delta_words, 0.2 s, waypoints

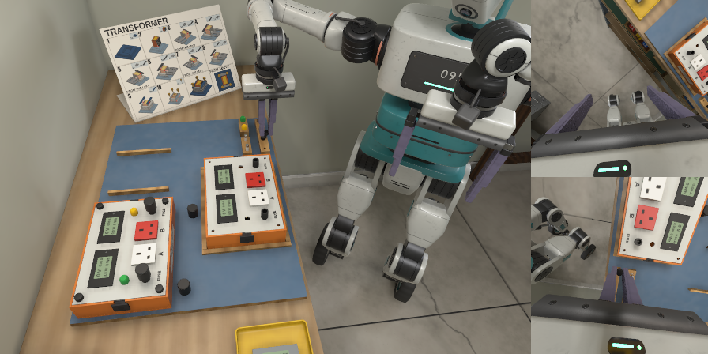R 25 637 801, 0 100 0, -99 0 -15, 13. L 327 477 465, 0 100 0, -90 0 45, 128. Base. Camera 771, 3 72 70, 100 -4 0

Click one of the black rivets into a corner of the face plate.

R left 1 down 11 near 36 tipaway 0 close 6 L right 0 B500500500
